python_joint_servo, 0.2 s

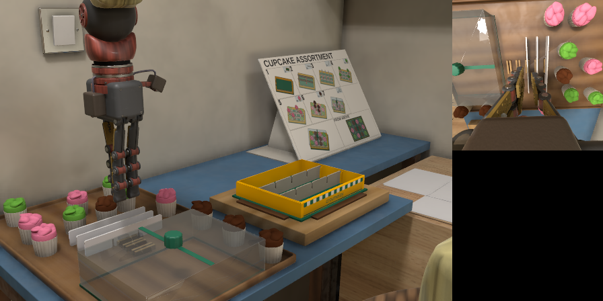R joints 38 35 24 73 0 48 -103, 570 -416 107, -1 0 -100, 91 -41 -1, 14. Torso joints 278. Camera 125 243 393, 35 -89 -28, -93 -36 0
arm.servo_j([0.656, 0.608, 0.421, 1.269, -0.004, 0.842, -1.800])
arm.gripper.move(0.014)
torso.move(0.278)

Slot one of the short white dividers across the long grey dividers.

arm.servo_j([0.657, 0.621, 0.427, 1.266, -0.004, 0.826, -1.800])
